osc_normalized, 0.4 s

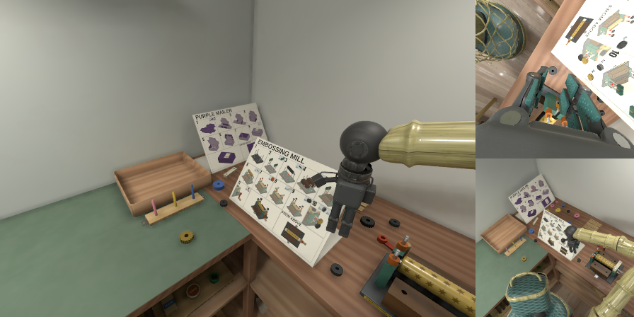R 601 42 199, 6 -1 -100, 100 3 6, 35. Base. Camera 127 49 597, 74 48 -47, 55 -84 0

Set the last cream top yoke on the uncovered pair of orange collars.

[0.003, 0.004, -0.001, 0.001, 0.001, 0.007, 0.37, 0.000, 0.000, 0.339]
